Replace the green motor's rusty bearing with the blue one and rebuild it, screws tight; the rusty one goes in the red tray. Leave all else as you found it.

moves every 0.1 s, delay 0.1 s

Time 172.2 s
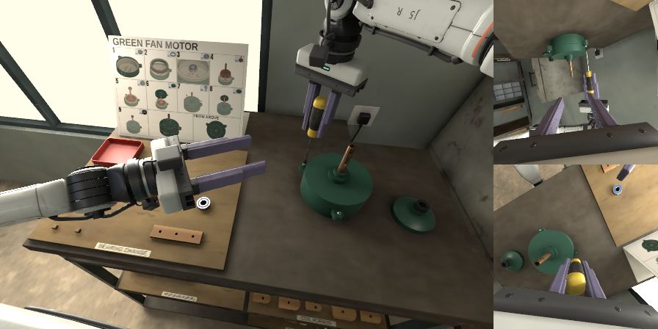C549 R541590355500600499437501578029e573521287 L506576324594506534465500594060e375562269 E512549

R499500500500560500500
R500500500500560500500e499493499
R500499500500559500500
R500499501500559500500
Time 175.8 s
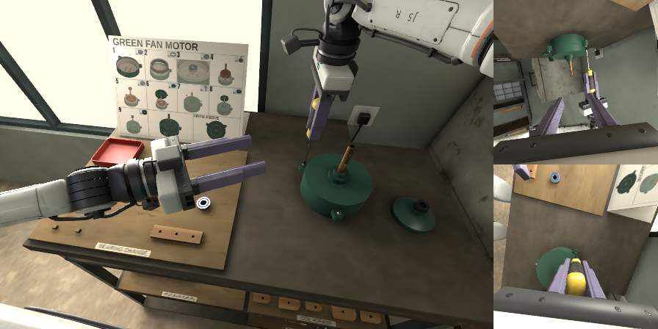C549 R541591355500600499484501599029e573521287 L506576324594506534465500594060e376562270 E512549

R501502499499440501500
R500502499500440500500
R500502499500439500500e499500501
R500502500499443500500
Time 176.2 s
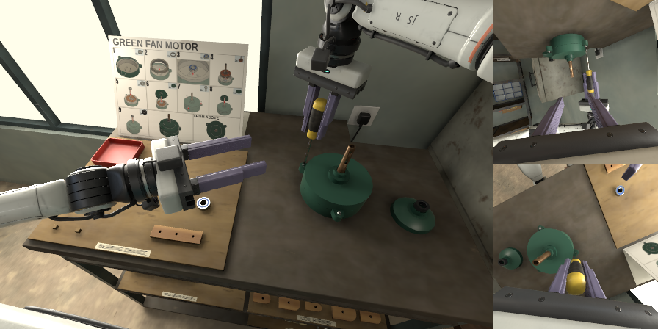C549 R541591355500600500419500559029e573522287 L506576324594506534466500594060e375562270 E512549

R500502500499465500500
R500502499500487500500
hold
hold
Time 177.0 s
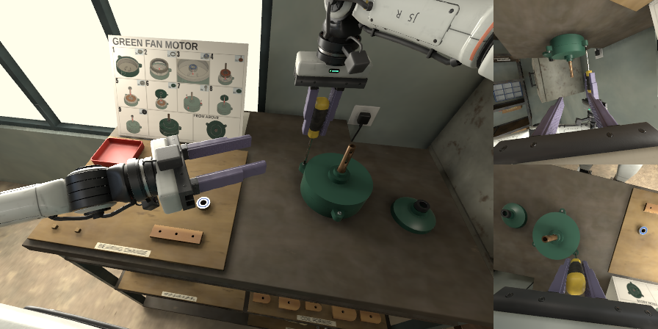C549 R541590355500600499401500516029e572522287 L506576324594506534465500594060e375562269 E512549

R500499500500557499500
R499500500500559500500
R500500500500559500500
R500500500500559500500
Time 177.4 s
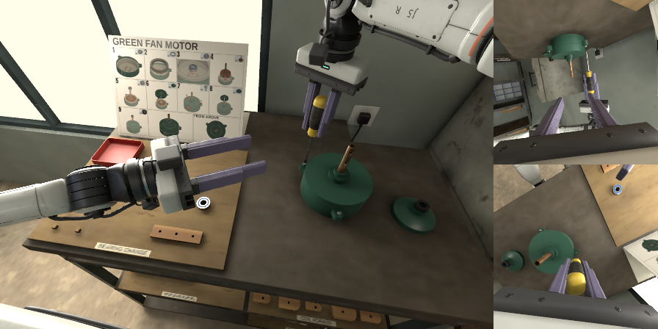C549 R541590355500600499437501578029e572521287 L506576324594506534465500594060e375562270 E512549

R500500500501560500500
R500500500500560500500
R500499500500559500500e499493499
R499499500500559500500
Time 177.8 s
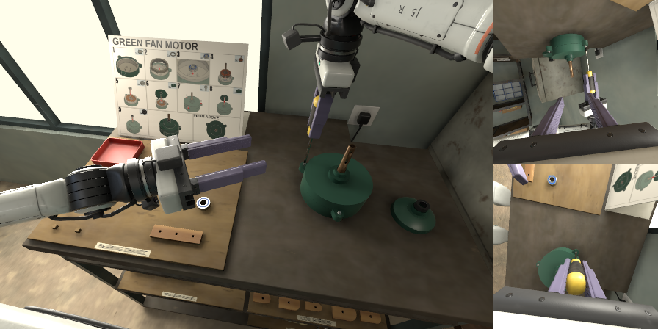C549 R541590355499600499522501598029e573520287 L506576324594506534466500594060e375562270 E512549

R499499500500559500500
R500500500500559500500
R501500501500559500500
R500500500500560500500
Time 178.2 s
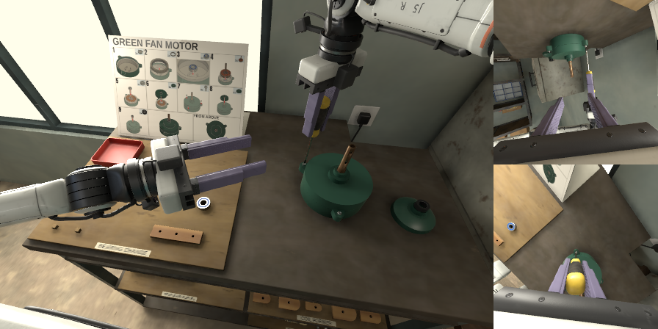C549 R541590355499600500589501545029e572518286 L506576324594506534465500594060e375562270 E512549

R500500500500560499500
R500499500500559499500
R500499500500559500500e496492499
R501500500500559500500
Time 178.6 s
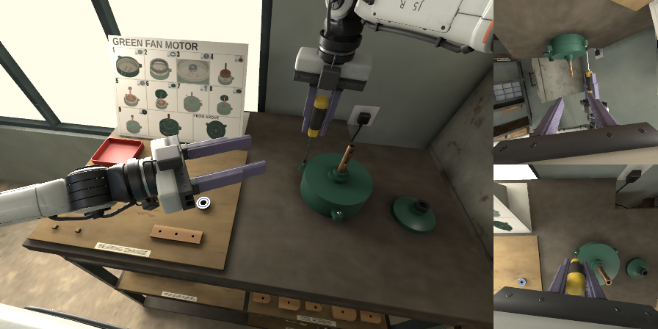C549 R541590355500600501591500458029e572516286 L506576324594506534465500594060e375562270 E512549

R501500500500560500500
R500500500500560500500
R499499500499559500500
R500500500499555500500
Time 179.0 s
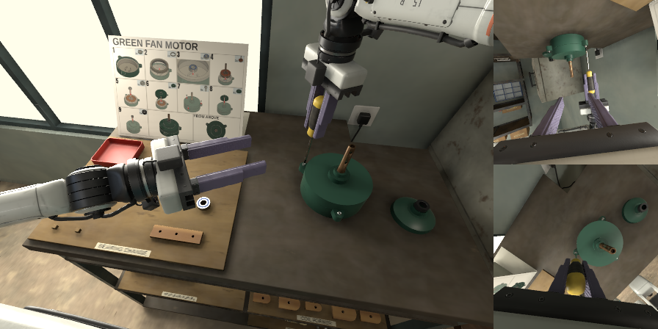C549 R541590355500600501524501403029e570513286 L506576324594506534465500594060e375562270 E512549

R500504500500535500500
R500507499500508500500
R501505499500477500500
R500503500500453500500
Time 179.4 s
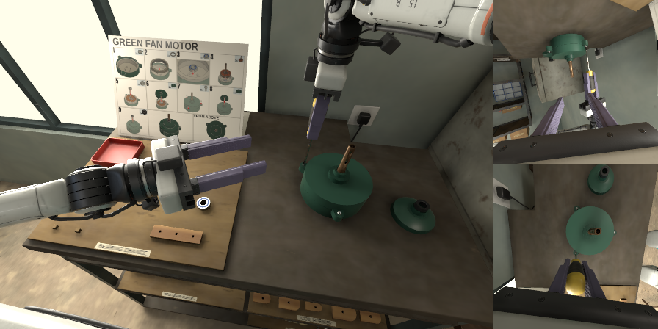C549 R541591355501600500474501404029e569513286 L506576324594506534466500594060e375562270 E512549

R500502500499442500500
R500502500499440500500
R500502500500440500500
R500502499500439501500
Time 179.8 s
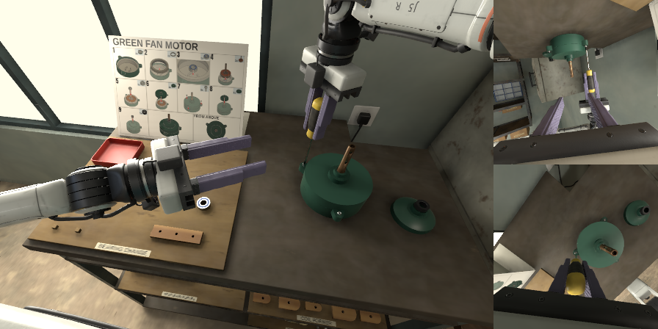C549 R541591355500600500549500413029e571516286 L506576324594506534465500594060e376562270 E512549

R500502500500439501500e503503500
R500502500500440501500
R500502500500440500500
R500502499500439500500
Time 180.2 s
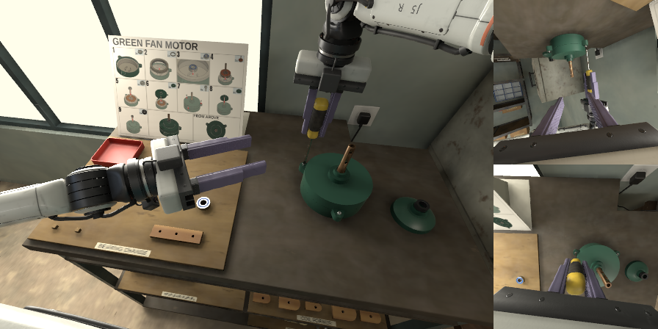C549 R541591355499600500599501483029e572517286 L506576324594506534466500594060e375562270 E512549

R500502500500439500500
R500502500499440501500
R500502500499440500500
R500502499500439500500
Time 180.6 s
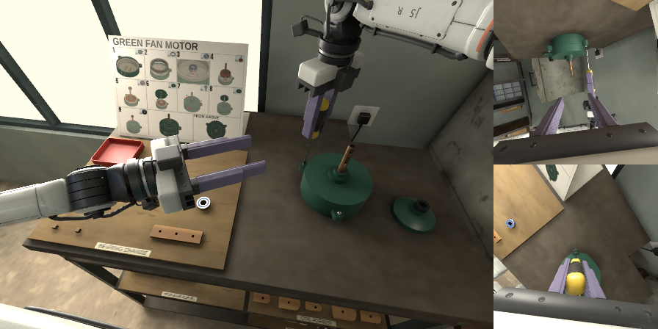C549 R541591355499600500575501566029e572519287 L506576324594506534466500594060e375562270 E512549

R500502499500439501500
R501502499499440501500
R500502499499440500500
R500502499500439500500
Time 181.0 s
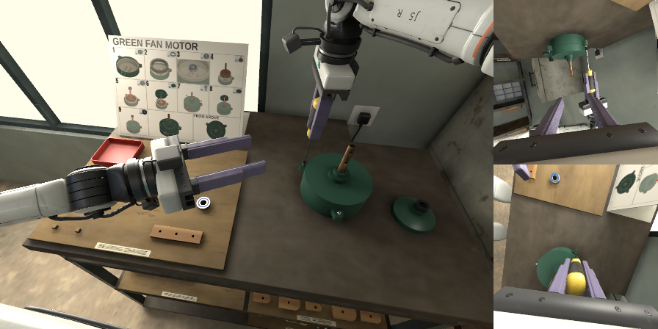C549 R541591355499600499495501600029e573521287 L506576324594506534465500594060e375562270 E512549

R500502499500439500500e500501501
R500502500499440500500
R500502500499440500500
R500502499500444500500
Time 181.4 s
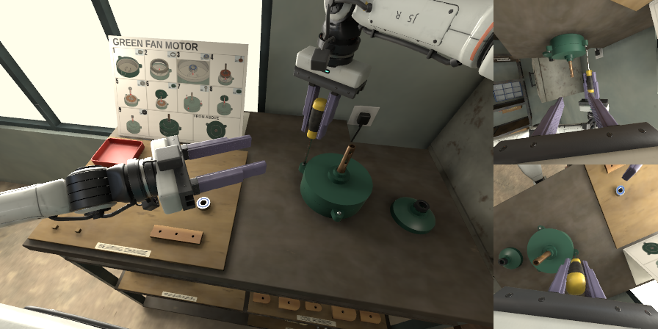C549 R541591355500600499419500559029e573522287 L506576324594506534465500594060e375562270 E512549

R500502499500464500500
hold
R500502500499497500500
hold
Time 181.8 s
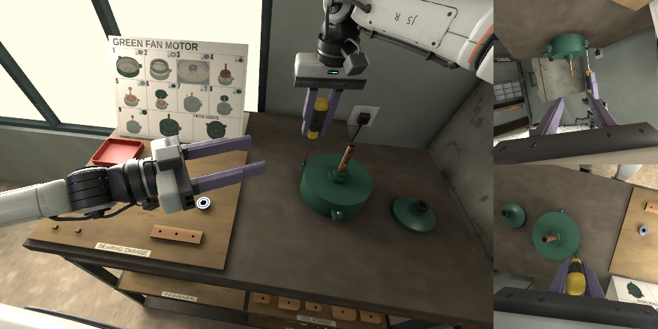C549 R541591355500600500400500509029e573523287 L506576324594506534465500594060e375562270 E512549

hold
R500498499
R500495499500504500500
R500495499499525500500
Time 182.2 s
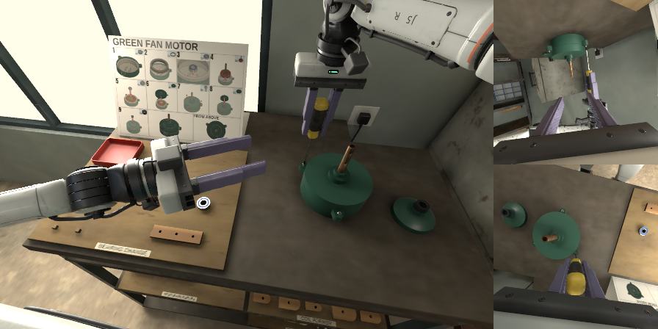C549 R541591355501600499400501509029e573522287 L506576324594506534465500594060e375562269 E512549

R500497500500547500500
R500499501500557500500
R500500500500559500500
R500500500500559500500e499494499
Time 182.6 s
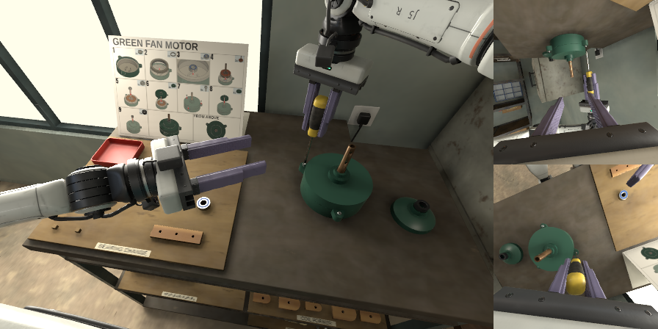C549 R541590355500600499429501570029e573522287 L506576324594506534465500594060e375562269 E512549

R500499500500559500500
R499499500500560500500
R500500500500560500500
R500500500500559500500
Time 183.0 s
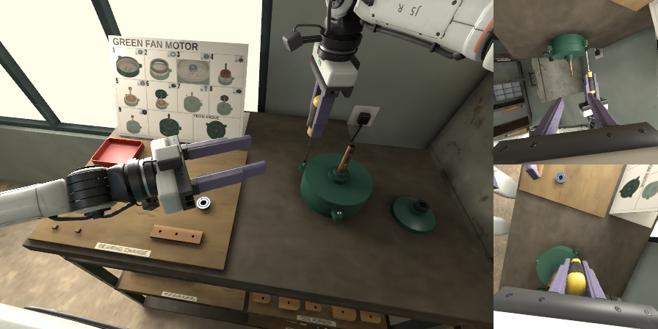C549 R541590355499600499522501598029e572519287 L506576324594506534465500594060e375562269 E512549

R500500500500559500500
R500500500500559500500
R500500500500559500500
R500500500500560500500
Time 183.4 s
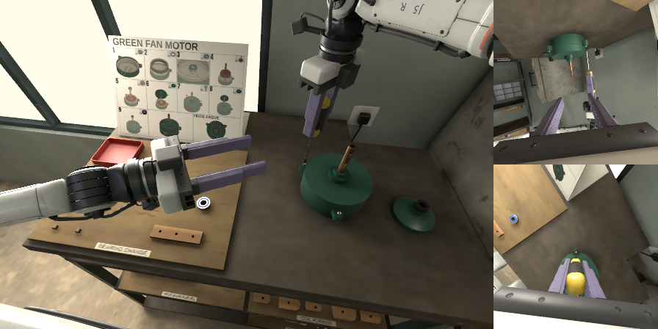C549 R541590355499600500584501554029e573518287 L506576324594506534466500594060e375562269 E512549

R500499501500560499500e496493499
R500499501500559499500
R500499500500559500500
R500500500500559500500
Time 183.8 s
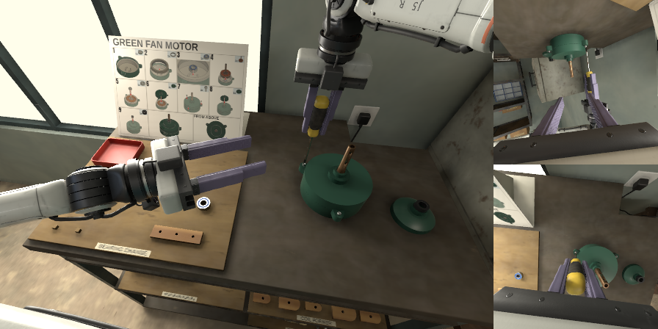C549 R541590355500600500595500469029e572516286 L506576324594506534465500594060e376562269 E512549

R501500500500560500500
R500500500500560500500
R501499500499559500500
R500499500499559500500e493494498
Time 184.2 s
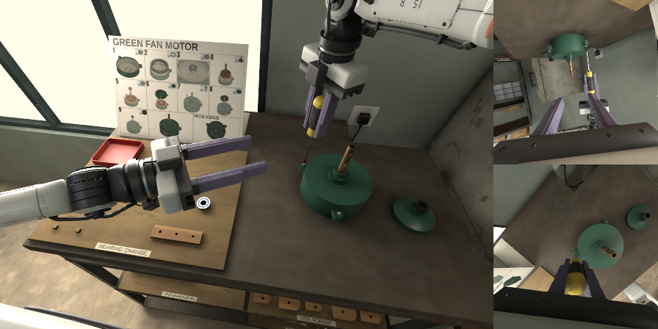C549 R541590355500600501535501406029e571515286 L506576324594506534465500594060e376562269 E512549

R500501499500555499500
R499504499500534499500
R500507500500508500500
R501505500500478501500
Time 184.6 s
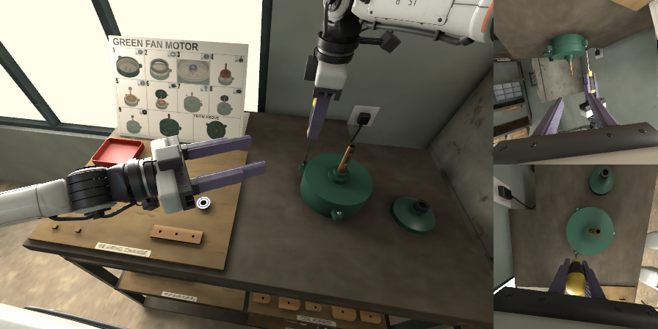C549 R541591355501600500473500404029e569513286 L506576324594506534466500594060e376562270 E512549

R500502500500454500500
R500502500500442500500
R500502500500439500500
R500502500500439500500
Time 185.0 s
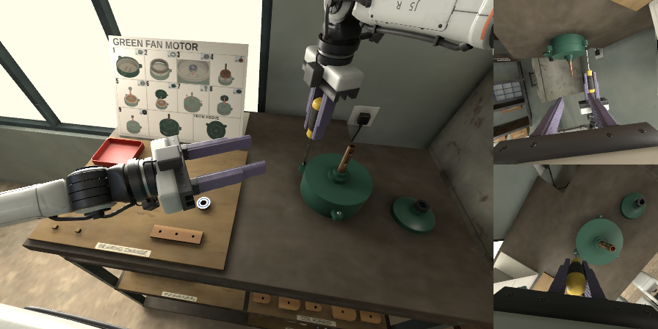C549 R541591355500600501539500408029e570515286 L506576324594506534465500594060e376562270 E512549

R500502500500440500500
R500502500499440500500
R500502500499440501500
R500502499500439501500
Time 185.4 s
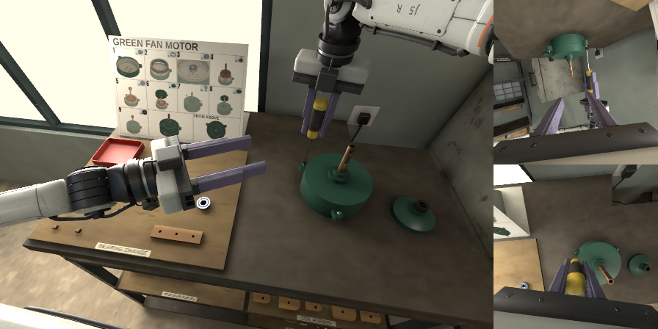C549 R541591355500600500599500483029e572518287 L506576324594506534465500594060e376562270 E512549

R500502499500439501500
R500502500500440500500
R500502500500440500500e499502501
R500502500500439500500
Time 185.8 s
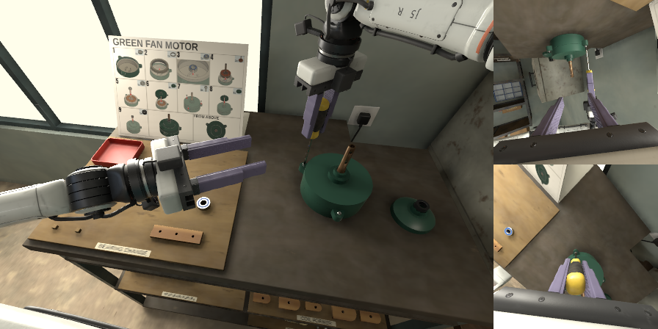C549 R541591355499600500575501566029e573519287 L506576324594506534465500594060e376562270 E512549

R500502499500439500500
R500502499499440500500
R500502500499440500500
R500502500499439500500
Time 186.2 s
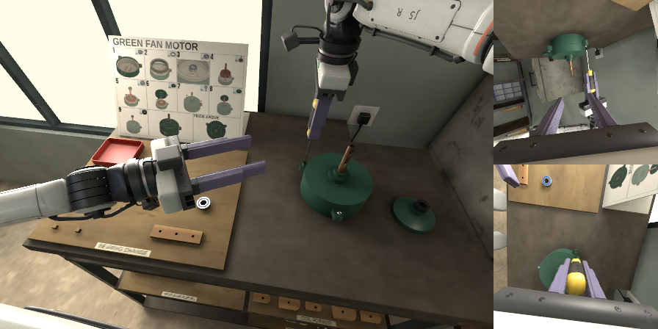C549 R541591355500600499506501600029e573520287 L506576324594506534466500594060e375562270 E512549

R500502499500439501500
R500502499500440501500
R500502500500440500500
R500502500500439500500
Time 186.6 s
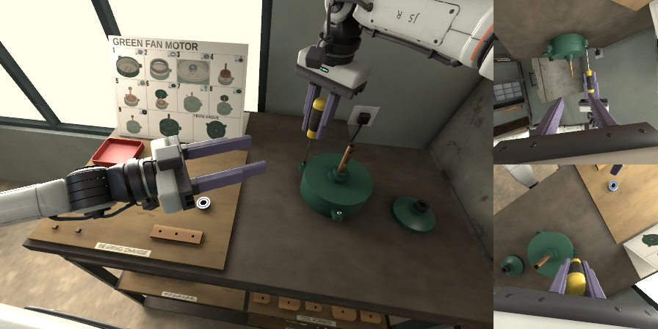C549 R541591355500600499426500567029e573522287 L506576324594506534466500594060e375562270 E512549

R500502500500444500500
R500502500500465500500
R500502500499486500500
hold
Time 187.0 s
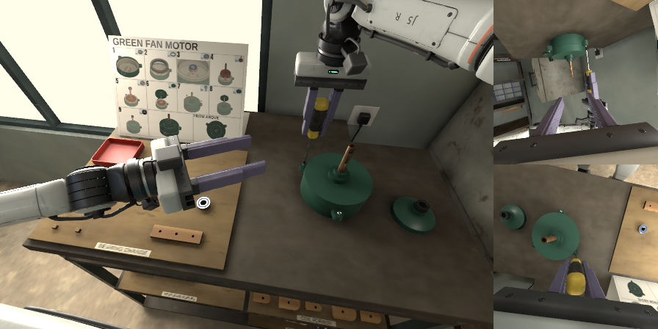C549 R541591355500600499400500510029e573523287 L506576324594506534465500594060e375562270 E512549

hold
R500497499
R500492499500501500500
R500489499500509500500
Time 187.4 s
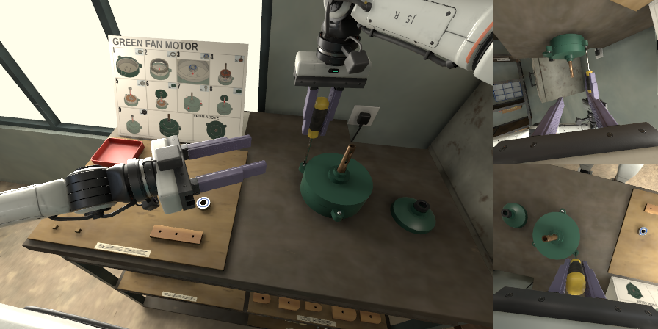C549 R541590355500600499400500509029e573523287 L506576324594506534465500594060e375562269 E512549

R500490500500519500500
R501488501500533500500e497490499
R502486501500545500500
R505487502500551500500
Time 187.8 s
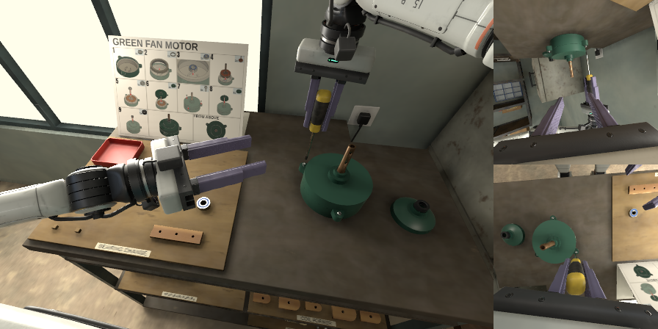C549 R541585355500600499411500545029e572520287 L506576324594506534465500594060e375562269 E512549

R510492504500552500500
R514496505500553500500
R517498506500553500500
R518499505500553500500
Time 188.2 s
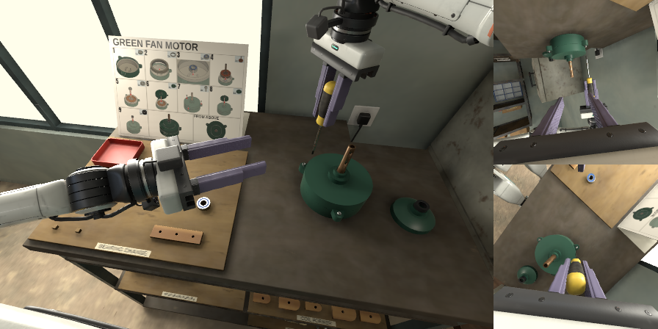C549 R546582356499600499469501595029e572518287 L506576324594506534465500594060e376562269 E512549

R518501504500553499500
R518501503500552499500
R519500501500552500500
R519499500500553500500
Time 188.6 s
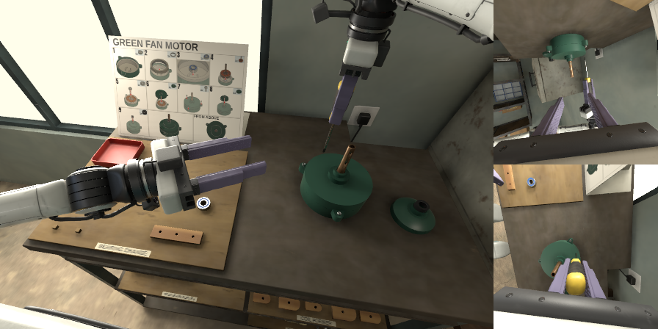C549 R554582358499600499546501589029e574518286 L506576324594506534465500594060e376562269 E512549

R519499499500553500500
R518499499500553500500e511494495
R518500498500553500500e511493495
R519499496500553500500
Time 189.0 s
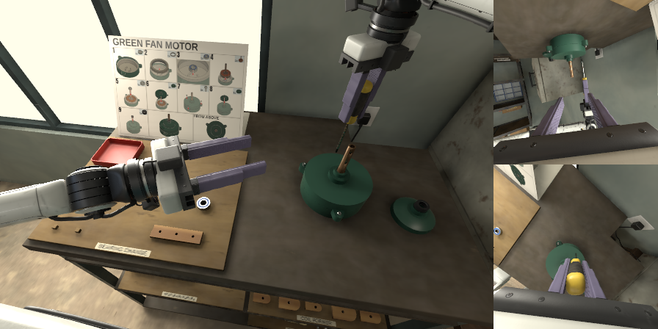C549 R562582358499600500596501529029e579516285 L506576324594506534466500594060e375562269 E512549

R518500495500552500500
R518499495500552499500
R518500494499553499500
R517500492499553500500
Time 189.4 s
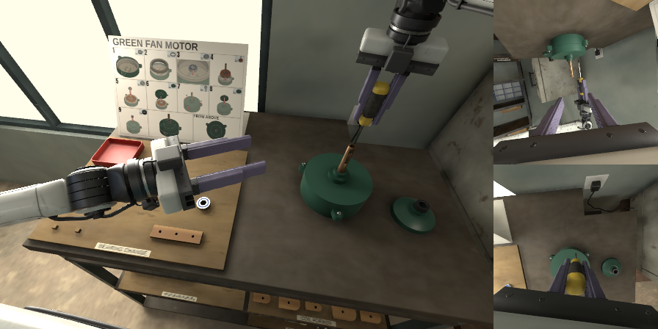C549 R570582355500600501588500452029e585514282 L506576324594506534466500594060e375562270 E512549

R516500491500553500500
R516499490500553500500
R515500489500553500500e513489490
R512502491500553500500e509490491
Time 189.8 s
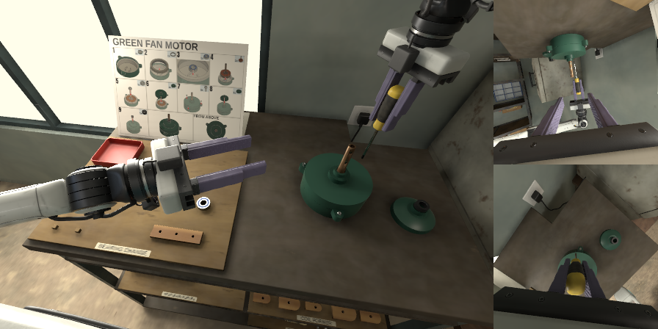C549 R577582351500600500527501404029e592511278 L506576324594506534466500594060e375562270 E512549

R510506492499553500500e506494494
R506511495499552500500e503499498
R503513497499550500500e504505500
R501512499500539499500e503507501
